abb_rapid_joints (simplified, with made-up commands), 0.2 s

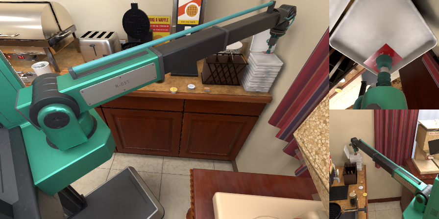R joints 10 96 271 284 0 -96 -24, 1063 -185 1096, 0 0 -100, 24 -97 0, 0. Torso joints 677. Camera 65 -479 1474, 47 56 -68, 77 -64 0
MoveAbsJ [10.3,96.2,271.0,284.1,-0.2,-96.1,-23.9], v10, fine, tool0;
g_MoveTo 0.0;
Set_torso [677.2];

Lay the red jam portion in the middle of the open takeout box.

MoveAbsJ [10.3,95.0,275.1,288.1,0.2,-94.6,-23.9], v150, fine, tool0;
